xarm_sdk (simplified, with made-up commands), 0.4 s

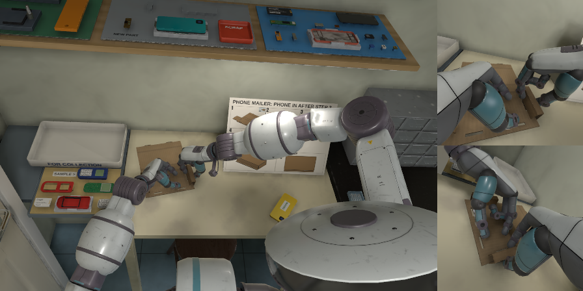R 699 207 25, 3 4 -100, 48 87 6, 10, tips 19 36 153, 24 78 154, 9 56 79. L 668 263 22, 17 -68 -71, -96 -26 2, 20, tips 21 -30 153, 22 -86 155, 9 -54 93. Base. Camera -101 236 1122, 65 -10 -75, -2 -99 11
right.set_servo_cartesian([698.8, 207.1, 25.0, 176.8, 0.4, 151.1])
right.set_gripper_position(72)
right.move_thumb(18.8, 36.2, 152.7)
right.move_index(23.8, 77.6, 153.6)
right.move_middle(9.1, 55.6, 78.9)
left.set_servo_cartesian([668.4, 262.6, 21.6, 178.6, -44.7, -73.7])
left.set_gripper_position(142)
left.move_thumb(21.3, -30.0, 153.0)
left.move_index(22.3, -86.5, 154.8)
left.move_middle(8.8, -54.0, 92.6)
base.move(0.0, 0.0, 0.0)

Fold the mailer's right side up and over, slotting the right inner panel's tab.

right.set_servo_cartesian([698.5, 205.8, 28.5, 169.1, 0.2, 150.6])
right.set_gripper_position(83)
right.move_thumb(19.2, 35.5, 152.7)
right.move_index(24.2, 77.9, 153.4)
right.move_middle(9.1, 55.1, 79.5)
left.set_servo_cartesian([668.0, 261.2, 13.8, 178.2, -44.4, -73.5])
left.set_gripper_position(181)
left.move_thumb(16.3, -25.2, 153.3)
left.move_index(21.4, -87.8, 155.0)
left.move_middle(8.8, -54.2, 92.2)
